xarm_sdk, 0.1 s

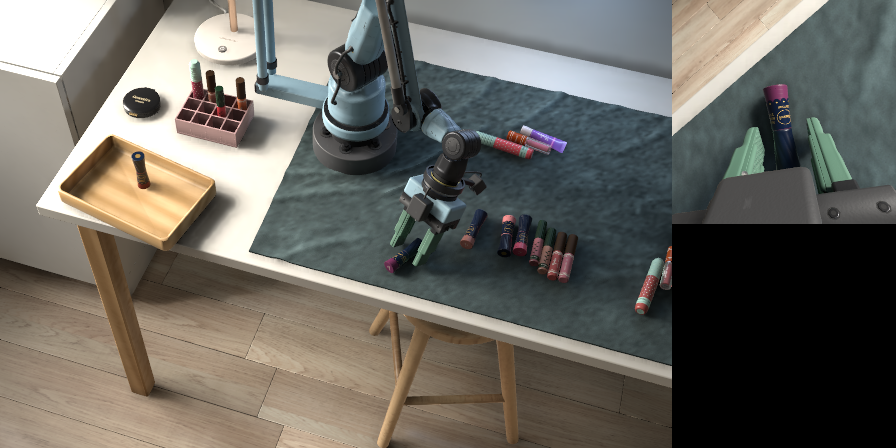R 219 166 22, 39 -22 -89, -50 -86 0, 44. Camera 1187 326 1327, -59 -18 -79, -31 95 1
arm.set_servo_cartesian([218.8, 166.2, 22.5, -179.7, -27.0, -30.3])
arm.set_gripper_position(397)

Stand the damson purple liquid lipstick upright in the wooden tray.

arm.set_servo_cartesian([218.7, 166.3, 22.4, -179.7, -27.0, -30.3])
arm.set_gripper_position(371)
